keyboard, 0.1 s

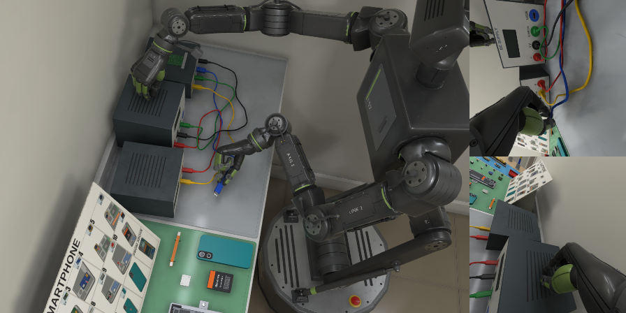R -142 1180 953, -5 100 -5, -65 -7 -76, 0, tips 15 37 125, 16 56 126, 6 43 74, -10 41 66, -21 39 59. L 73 1295 749, -26 62 -74, 94 -2 -35, 0, tips 14 -38 125, 16 -54 126, 6 -45 65, -10 -42 58, -22 -42 52. Base. Camera 1345, 7 84 54, 100 -8 0

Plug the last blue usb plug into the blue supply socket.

R> s3 B 0 0 -0.1
